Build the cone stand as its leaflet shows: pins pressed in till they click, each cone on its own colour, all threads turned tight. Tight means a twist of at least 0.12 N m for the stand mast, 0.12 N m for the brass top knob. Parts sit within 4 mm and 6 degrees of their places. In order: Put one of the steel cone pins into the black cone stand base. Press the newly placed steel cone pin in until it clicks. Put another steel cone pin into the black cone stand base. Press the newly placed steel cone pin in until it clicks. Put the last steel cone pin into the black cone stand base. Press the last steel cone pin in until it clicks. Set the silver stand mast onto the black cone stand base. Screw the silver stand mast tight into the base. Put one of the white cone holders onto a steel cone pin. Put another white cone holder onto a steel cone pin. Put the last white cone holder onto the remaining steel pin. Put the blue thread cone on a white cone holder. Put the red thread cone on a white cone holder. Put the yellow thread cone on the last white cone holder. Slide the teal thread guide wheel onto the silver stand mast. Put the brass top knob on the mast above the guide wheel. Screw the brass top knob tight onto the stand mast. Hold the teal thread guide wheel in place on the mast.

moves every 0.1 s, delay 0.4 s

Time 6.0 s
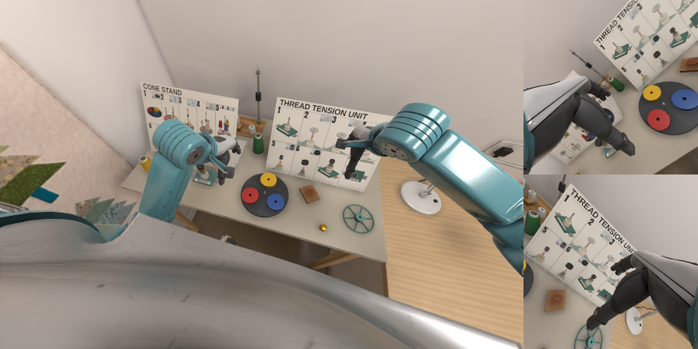C557 R564593323500600500532500595096t515488623i521606624m504606625e610567255 L479603325500600500467500405096t515512623i521394624m504394625e429604270 E517558

hold
B500501498
B498505491
B496511482
B495517473
B494522465
B493526457
B492530449
B491534443
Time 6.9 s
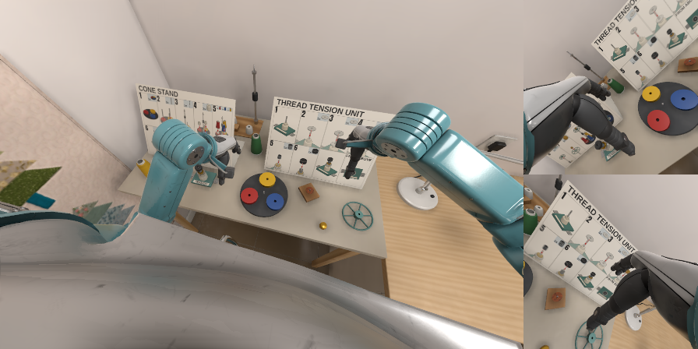C557 R564593323500600500532500595096t515488623i521606624m504606625e611567256 L479603325500600500467500405096t515512623i521394624m504394625e429604270 E517558

B490538437
B490541432
B489543428
B489545425
B488547423
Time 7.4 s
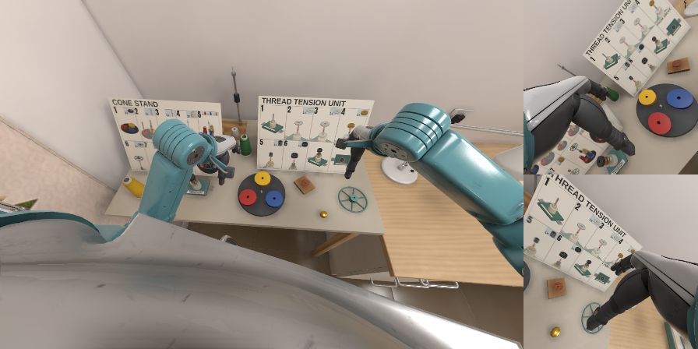C557 R564593323500600500532500595096t515488623i521606624m504606625e612567258 L479603325500600500467500405096t515512623i521394624m504394625e430604269 E517558

B488548422
B489547421
B489547422
B489546424
B489544427
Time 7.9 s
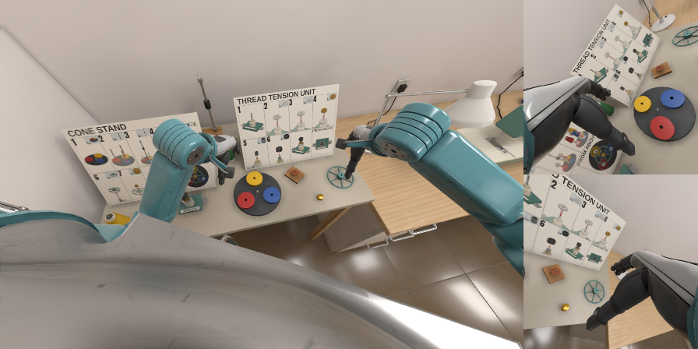C557 R564593323500600500532500595096t515488623i521606624m504606625e610567255 L479603325500600500467500405096t515512623i521394624m504394625e429604271 E517558

B489542431
B490539435
B491535440
B492532447
B492528454
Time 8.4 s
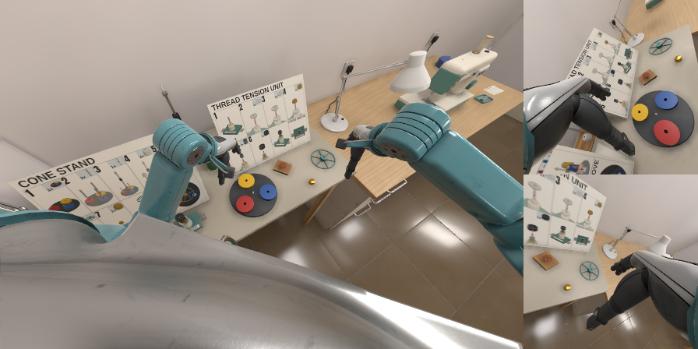C557 R564593323500600500532500595096t515488623i521606624m504606625e610567255 L479603325500600500467500405096t515512623i521394624m504394625e429604271 E517558

B493523462
B495518470
B496513478
B497507487
hold
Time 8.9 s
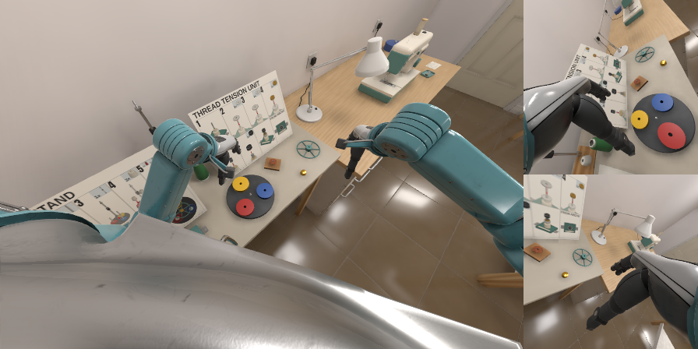C557 R564593323500600500532500595096t515488623i521606624m504606625e611567255 L479603325500600500467500405096t515512623i521394624m504394625e430604271 E517558

hold
hold
hold
hold
hold
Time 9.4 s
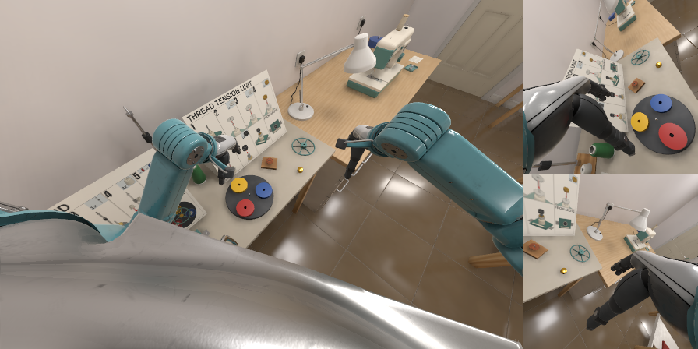C557 R564593323500600500532500595096t515488623i521606624m504606625e610567255 L479603325500600500467500405096t515512623i521394624m504394625e429604271 E517558

hold
hold
R500497500e495505499 L500497500
R500490500e487511496 L500490500e502491498
R500484500e480511494 L500483500e503484497
R500483500e478508494 L500482500e503482496
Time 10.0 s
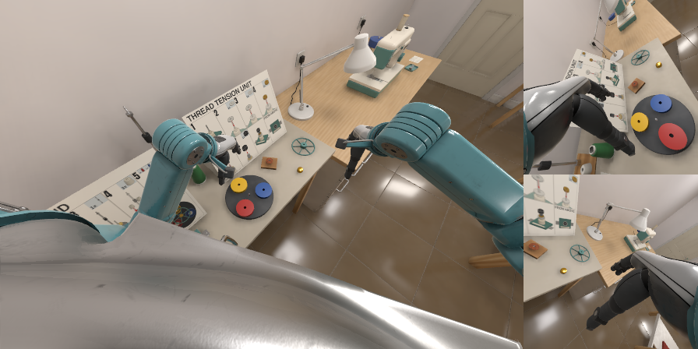C557 R564593323500600500532500595096t515488623i521606624m504606625e610567255 L479603325500600500467500405096t515512623i521394624m504394625e429604270 E517558

R500488500e479510495 L500488500e502487497
Re482513497 Le502495498
R500500500
hold
hold
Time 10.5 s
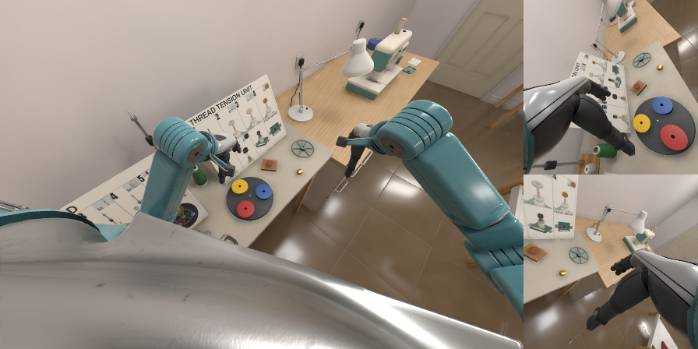C557 R564593324500600500532500595096t515488623i521606624m504606625e603576254 L479602326500600500467500405096t515512623i521394624m504394625e431604271 E517558

hold
hold
hold
Li501500500m501500500
Li502500500m502500500
hold
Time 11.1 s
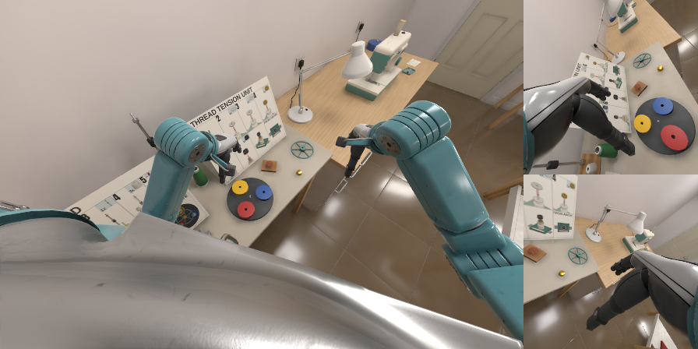C557 R565593324500600500533500595096t515488623i521606624m504606625e599581253 L479603327500600500467500405096t515512623i522395624m505394625e431604270 E517558

Li502500500
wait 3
L488497503500503500500t500497501i500507501m500504500
L476494506500506500500t500491501i500512501m500509500
L462491509501509500500t500489501i500514501m500512500
L454489511501511500500t500488500i500512500m500512500
L450487511501512500500t500489500i500511500m500512500e456484498
L449488510501512500500t500488500i500511500m500512500e452479496
L448488507500512500500t500486500i500511500m500512500e460481493
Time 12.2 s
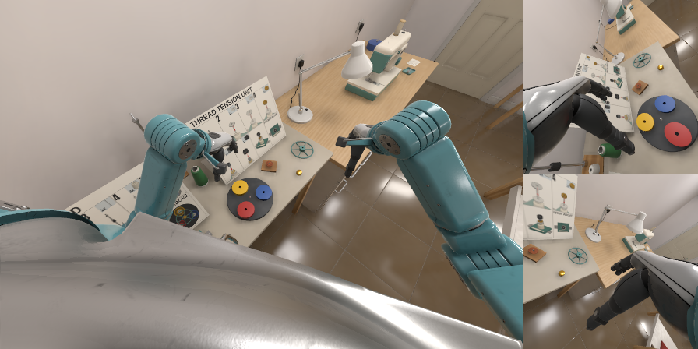C557 R565593324500600500533500595096t515488623i521606624m504606625e599581253 L474601328500600500463500407095t515509624i524401625m506397625e427603271 E517558

L448488505500511500500t500488500i500511500m500512500e468483492
L449489502500510500500t500489500i500511500m500512500e465478488
L449489500499510500500t500490500i500506500m500511500
L447492498499510500500t500492500i500505500m500505500
L447497496500509500500t500497500m500504500e481484486
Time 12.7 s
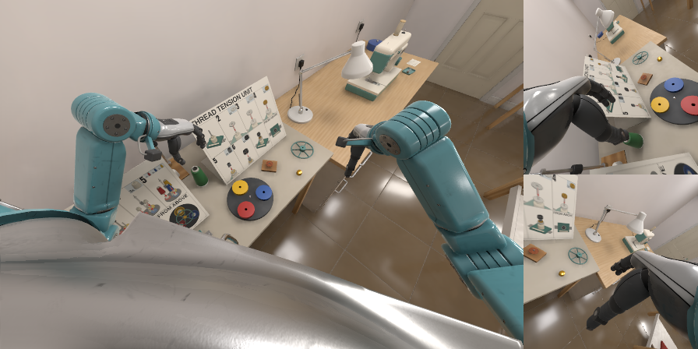C557 R565593324500600500532500595096t515488623i521606624m504606625e599581253 L446594334501600501442502418054t515488624i524421626m506418625e403593268 E517558

L448503495500508500500t500501500m500501500e481484482
L449509494501508500500t500496499i500503499m500504499
L451517493501507499500t500498500i500500499m500501500
L453524493502506499500i500499500
L455529492502506499500
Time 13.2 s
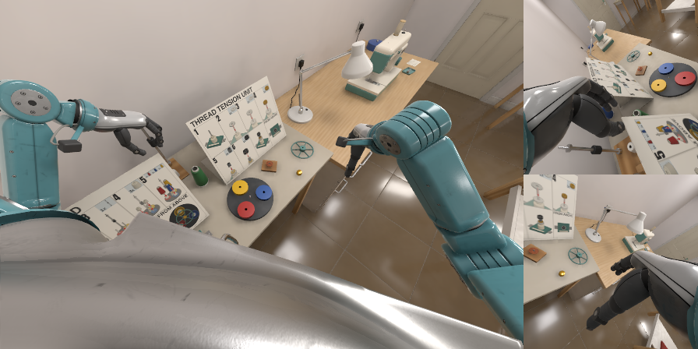C557 R565593324500600500532500595096t515488623i521606624m504606625e599581253 L417591334502600501428502430032t515477624i524431626m506430625e389584261 E517558

L456531491502505498500
L457531491502505498500
L459531492502505498500
L465526493502504499500
L473520494501503499500
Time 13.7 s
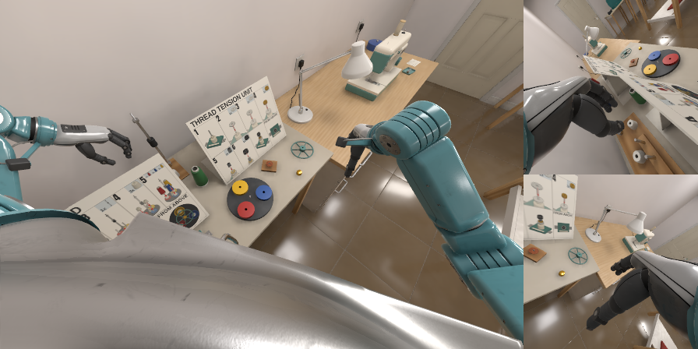C557 R565593324500600500532500595096t515488623i521606624m504606625e599581253 L392602331506600504421507440030t515475624i524430625m506431625e388583256 E517558

L485511497
L495504499
hold
hold
Le496496497
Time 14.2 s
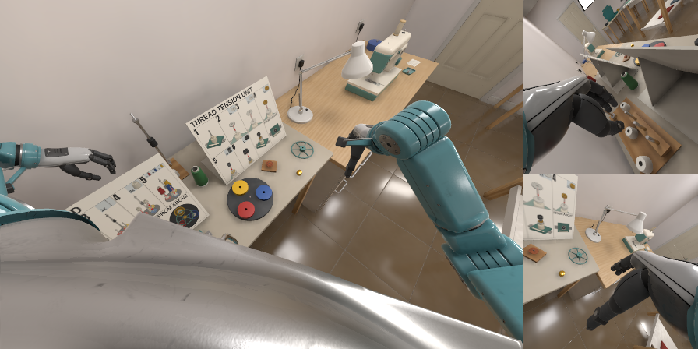C557 R565593324500600500532500595096t515488623i521606624m504606625e599581253 L374615328511599507417513446030t515475624i524430625m506431625e386580258 E517558

Le489487491
Le484479487
L500500500e484476488
Le485475490
Le485474492
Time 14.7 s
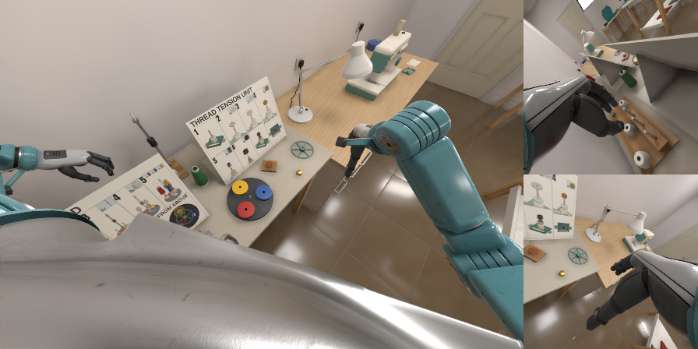C557 R565593324500600500533500595096t515488623i521606624m504606625e599581253 L373616328510599506417512446030t515475624i524430625m506431625e383577256 E517558

Le486474494
Le487472497
Le489473499
L500500500e491474500
Le493479502
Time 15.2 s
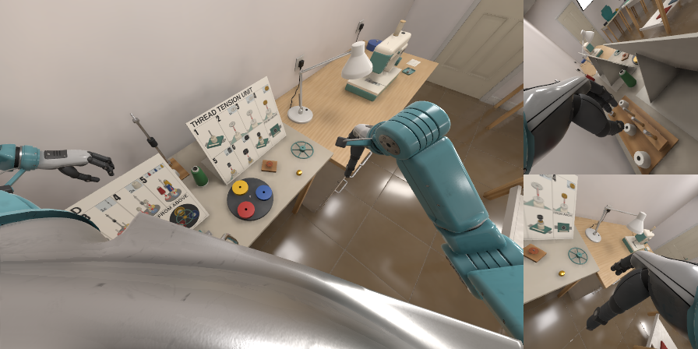C557 R565593324500600500533500595096t515488623i521606624m504606625e599581253 L373616328510599506417512446030t515475624i524430625m506431625e375564251 E517558

hold
hold
hold
L498511497500503500500
L497522494500505500500e503513508
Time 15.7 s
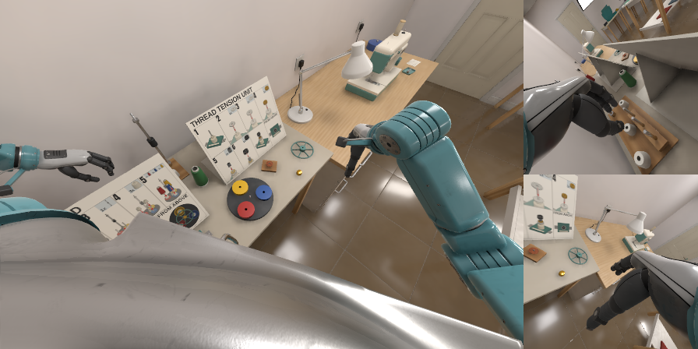C557 R565593324500600500533500595096t515488623i521606624m504606625e599581253 L373616328510599506417512446030t515475624i524430625m506431625e371553252 E517558

L496529494500506500500
L496531494500506500500
L497527495500504501500
L498523497500502501500
L499520498500501500500
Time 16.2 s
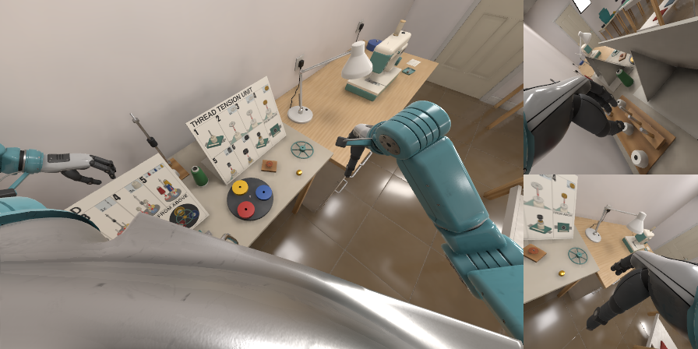C557 R565593324500600500533500595096t515488623i521606624m504606625e599581253 L372620327511599506415512449030t515475624i524430625m506431625e372555253 E517558

L500518500
L500512500
hold
hold
L500500500
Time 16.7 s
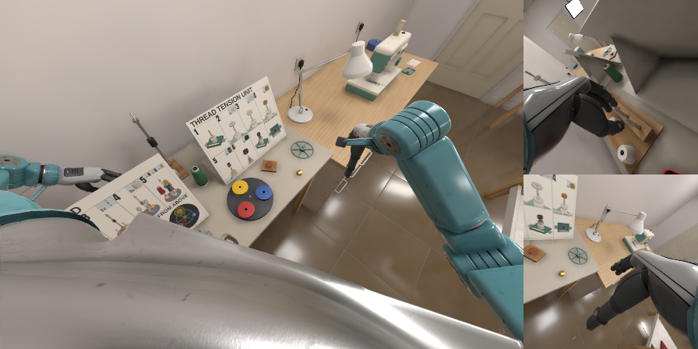C557 R565593324500600500533500595096t515488623i521606624m504606625e599581253 L371634325511599505412512455030t515475624i524430625m506431625e374561258 E517558

hold
hold
L500508500t500497500i500503500m500503500
L500516499t500495500i500505500m500505500
L500522499i500505500
L500524500t500495500i500506500m500505500
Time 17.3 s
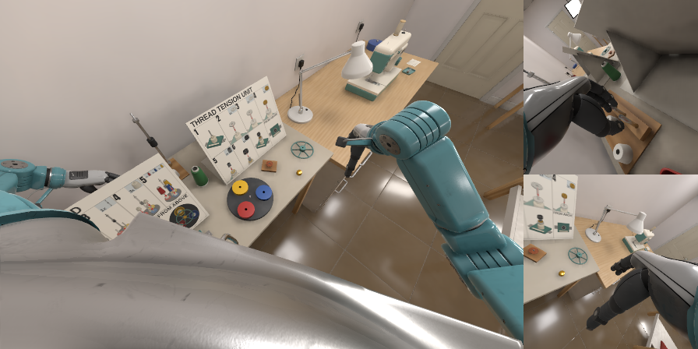C557 R565593324500600500533500595096t515488623i521606624m504606625e599581253 L371637324511599505412512455030t515475624i524430625m506431625e375563260 E517558

L500521501t500496500i500505500m500505500
L500517500t500496500i500506500m500505500
Lt500496500i500506500m500505500
L500503500t500496500i500506500m500505500
Lt500495500i500506500m500505500
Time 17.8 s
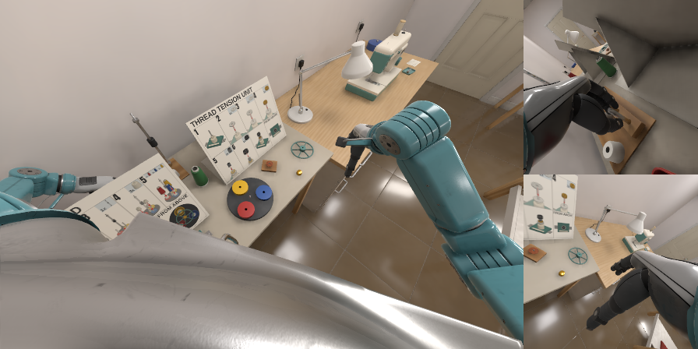C557 R565593324500600500533500595096t515488623i521606624m504606625e599581253 L371648324511599506412512455016t515469624i524438626m506438625e380570265 E517558

Lt499495500i500506500m500505500
Lt499495500i500505500m500505500
Lt500498499i499502499m500501499
Lt501494498i499503498m500502498
Lt501490496i498504498m500504497
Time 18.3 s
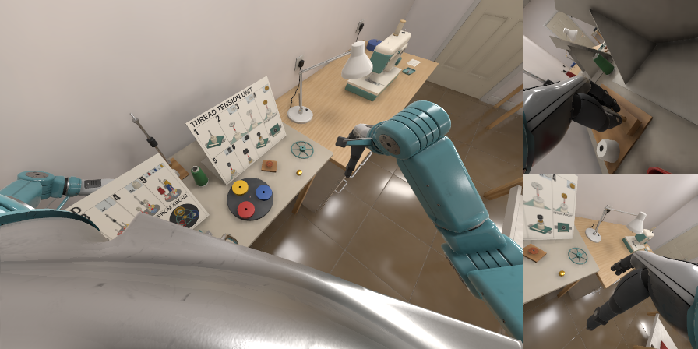C557 R565593324500600500533500595096t515488623i521606624m504606625e599581253 L371650324511599505412512455003t516464625i524446626m506445626e381571267 E517558

Lt501489496
Li499505498m500505498
L500498500t501491497i499506498
L500489500
L500479500e489484488
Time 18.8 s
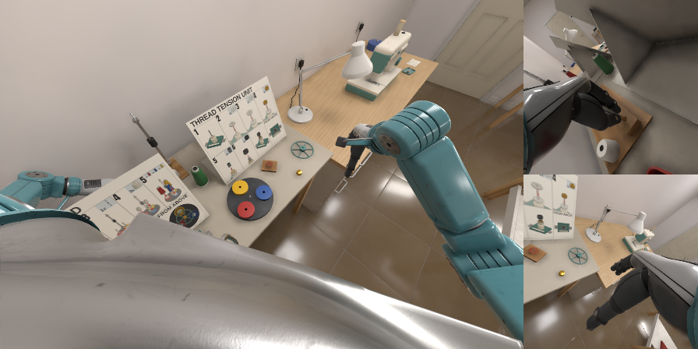C557 R565593324500600500533500595096t515488623i521606624m504606625e599581253 L371650324511599505412512455000t515461624i524447626m506446625e381571266 E517558

L500473500e487479486
L501470500
L503469502500501500500
L504470504
L508472506
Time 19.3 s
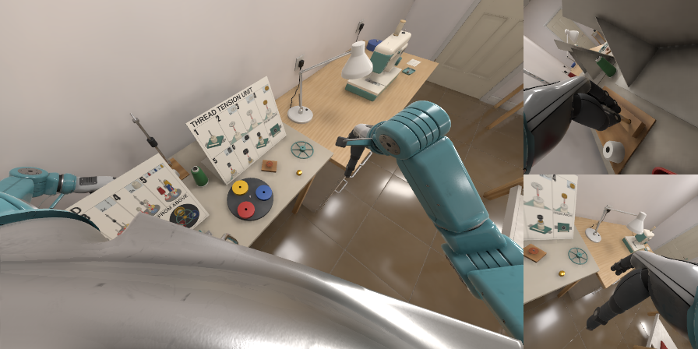C557 R565593324500600500532500595096t515488623i521606624m504606625e599581253 L371645324511599505412512455000t515461624i524447626m506446625e378568264 E517558

L512473508500501499500
L520476513500503499500
L527481519500504500500e497490507
L535489526500504500500e498491516
L541497530500504499500e500494524
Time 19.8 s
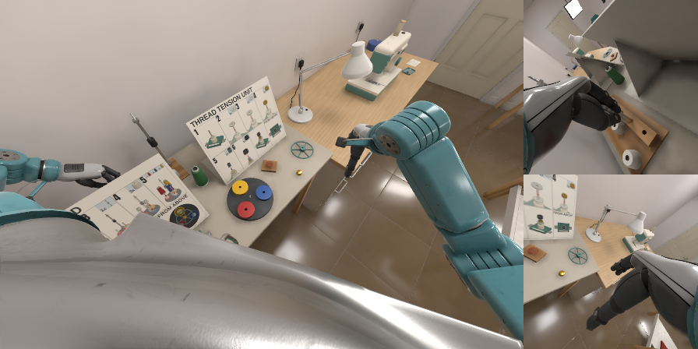C557 R565593324500600500533500595096t515488623i521606624m504606625e599581253 L375627327511599505411512456000t515461624i524447626m506446625e373557257 E517558

L544502531500505499500e502494530
L545504530501505500500
L546502528501504500500
L548498524501503500500
L549492520501503499500
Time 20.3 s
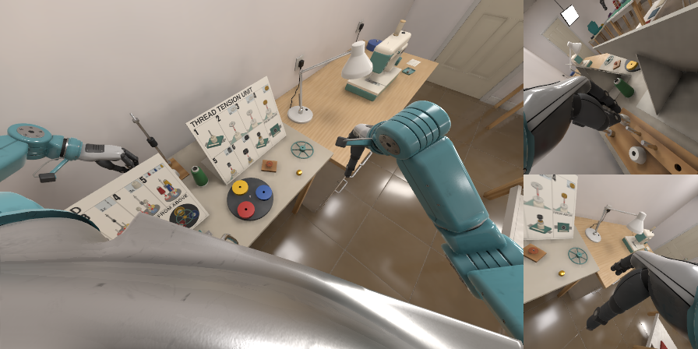C557 R565593324500600500533500595096t515488623i521606624m504606625e599581253 L392622338511599504408512462000t515461624i524447626m506446625e372554263 E517558

L550488516
L550484511500501500500
L550480507
L551481503
L552485499
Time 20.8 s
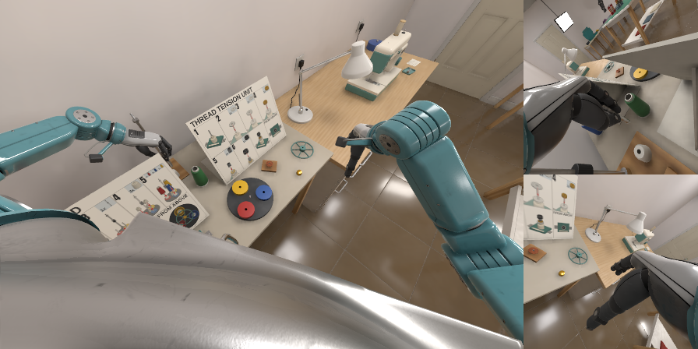C557 R565593324500600500533500595096t515488623i521606624m504606625e599581253 L420620351511599504406512469000t515461624i524447626m506446625e376553279 E517558

L552493494501498499500
L552501490501497499500
L550511486500496499500
L547518483500496499500
L544523481500495499500
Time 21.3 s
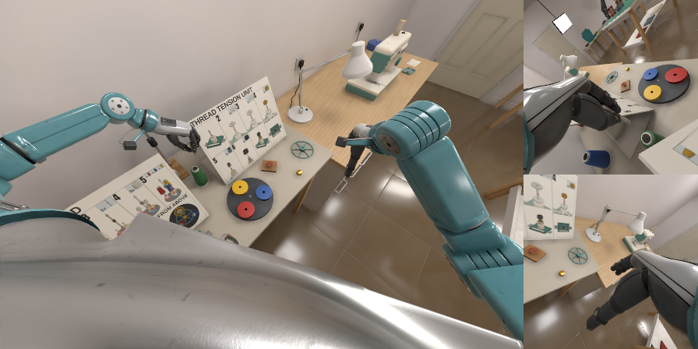C557 R565593324500600500533500595096t515488623i521606624m504606625e599581253 L448612351510599504406511468000t515461624i524447626m506446625e380557285 E517558

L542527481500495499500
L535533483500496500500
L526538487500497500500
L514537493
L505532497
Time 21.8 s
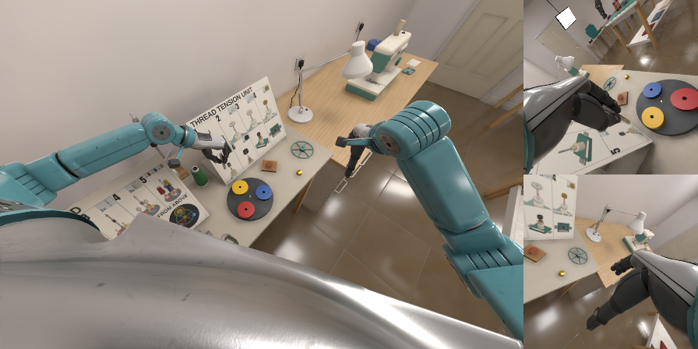C557 R565593324500600500533500595096t515488623i521606624m504606625e599581253 L472622341511599505409512461000t515461624i524447626m506446625e389571287 E517558

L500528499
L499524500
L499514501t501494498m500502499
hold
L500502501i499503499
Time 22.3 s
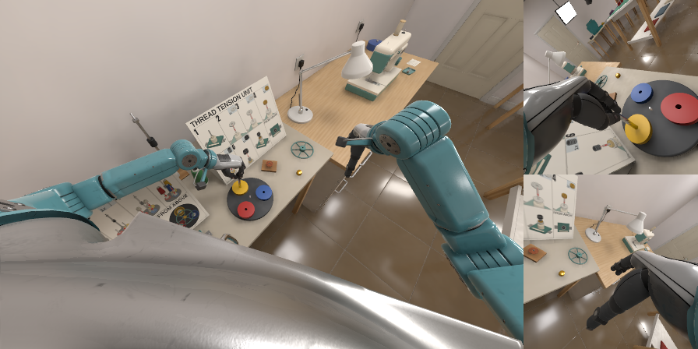C557 R565593324500600500533500595096t515488623i521606624m504606625e599581253 L480640337511599505410512458000t516458623i524450625m506449624e396582284 E517558

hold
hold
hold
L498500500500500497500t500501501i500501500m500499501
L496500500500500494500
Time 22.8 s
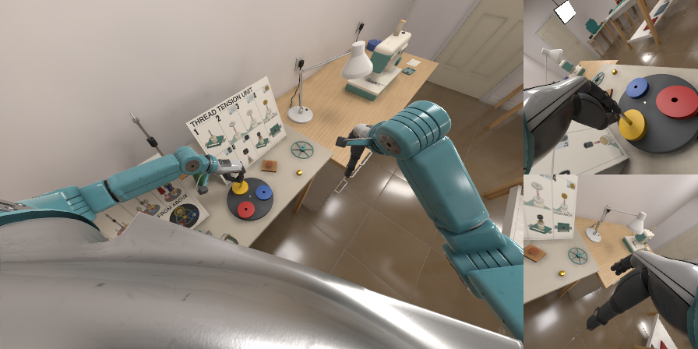C557 R565593324500600500533500595096t515488623i521606624m504606625e599581253 L479644337511599505410512458000t515458623i524450625m506449624e397583283 E517558

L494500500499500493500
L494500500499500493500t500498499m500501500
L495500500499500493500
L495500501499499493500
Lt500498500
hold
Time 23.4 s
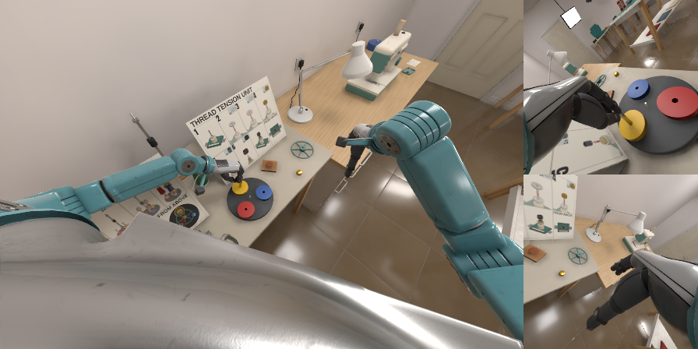C557 R565593324500600500533500595096t515488623i521606624m504606625e599581253 L478644337519598504411519458000t515459624i524450625m506449625e394581282 E517558

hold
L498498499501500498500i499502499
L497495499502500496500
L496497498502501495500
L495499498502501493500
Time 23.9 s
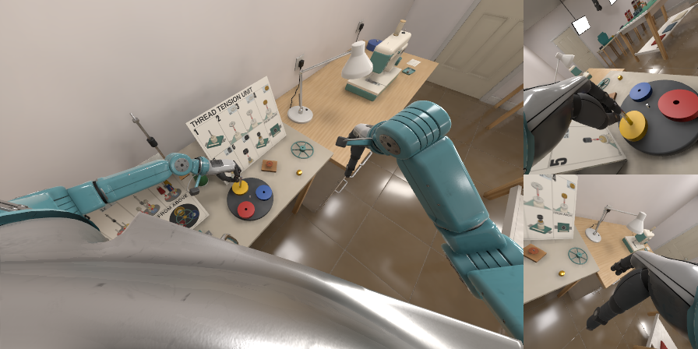C557 R565593324500600500533500595096t515488623i521606624m504606625e599581253 L477644338527596503413525457000t515459624i524450625m506449625e393580282 E517558

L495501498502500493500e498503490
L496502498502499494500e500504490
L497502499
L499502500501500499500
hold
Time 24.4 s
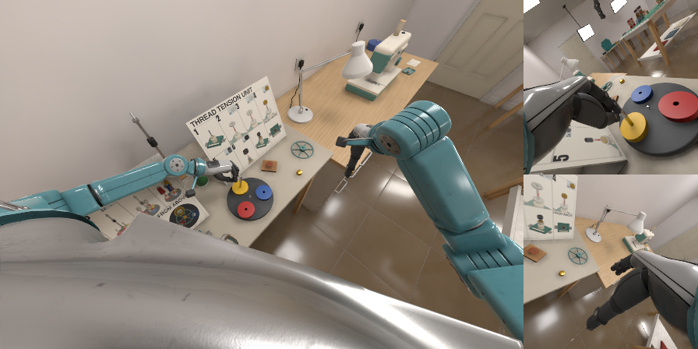C557 R565593324500600500533500595096t515488623i521606624m504606625e599581253 L475642337536593506416535459000t515459624i523450625m506449625e391580278 E517558

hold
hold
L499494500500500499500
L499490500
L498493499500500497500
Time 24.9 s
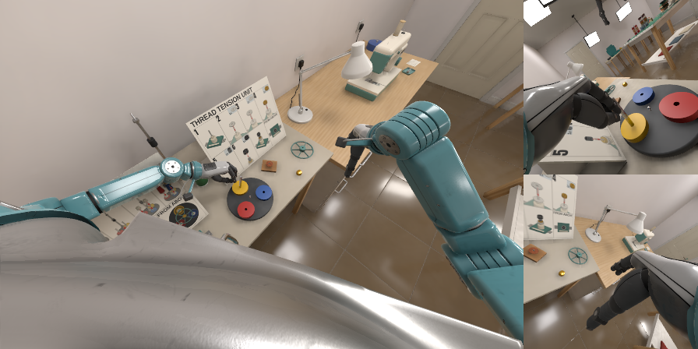C557 R565593324500600500533500595096t515488623i521606624m504606625e599581253 L474643337539592508417539459000t515459624i523450625m506449625e391581276 E517558

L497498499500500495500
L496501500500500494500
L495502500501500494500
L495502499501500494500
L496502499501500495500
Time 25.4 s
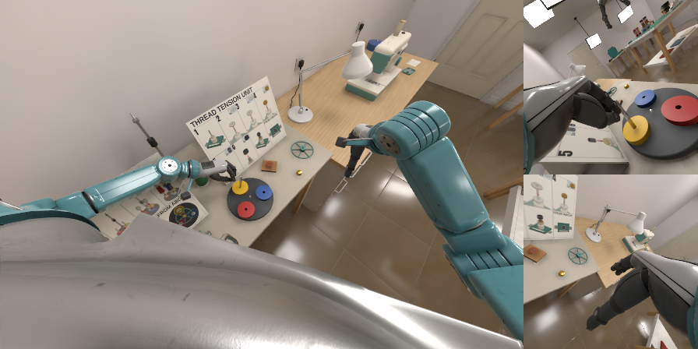C557 R565593324500600500533500595096t515488623i521606624m504606625e599581253 L473640336543590508419542459000t515459624i523450625m506449625e391581274 E517558

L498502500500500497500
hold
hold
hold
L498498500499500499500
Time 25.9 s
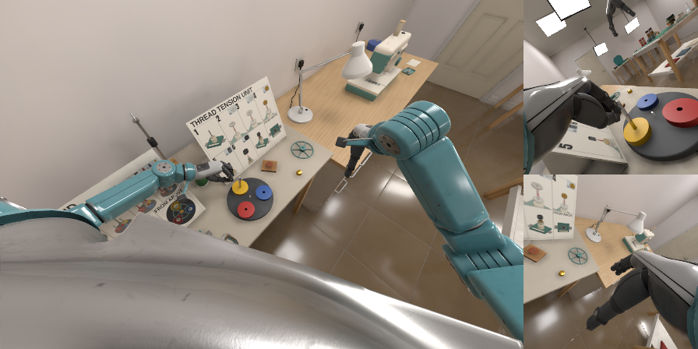C557 R565593324500600500533500595096t515488623i521606624m504606625e599581254 L472641336551585509423550460000t515459624i523450625m506449625e393586269 E517558

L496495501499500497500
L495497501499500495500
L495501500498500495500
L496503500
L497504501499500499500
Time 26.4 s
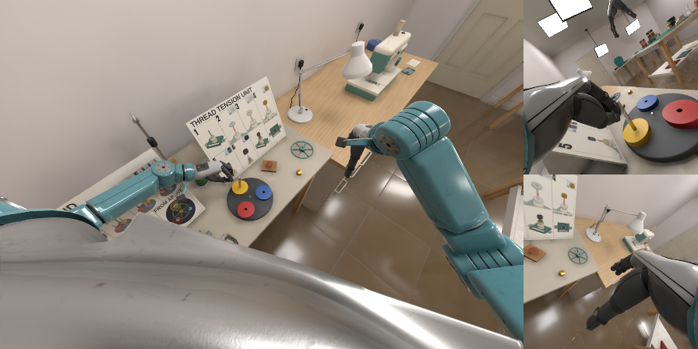C557 R565593324500600500533500595096t515488623i521606624m504606625e599581253 L472640337553585508424551459000t515459624i523450625m506449625e393586269 E517558

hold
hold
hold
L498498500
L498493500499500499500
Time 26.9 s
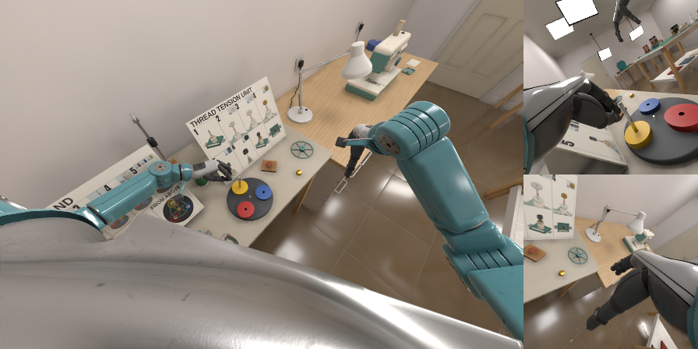C557 R564593324500600500533500595096t515488623i521606624m504606625e598581254 L470639337557582507427555459000t515459624i523450625m506449625e395588268 E517558

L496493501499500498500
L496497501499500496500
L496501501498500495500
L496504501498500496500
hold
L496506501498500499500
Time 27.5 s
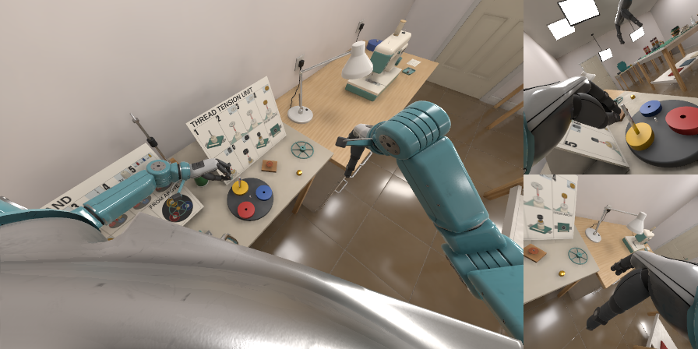C557 R565593324500600500533500595096t515488623i521606624m504606625e599581253 L470637337559580506428556458000t515459624i523450625m506449625e395587267 E517558

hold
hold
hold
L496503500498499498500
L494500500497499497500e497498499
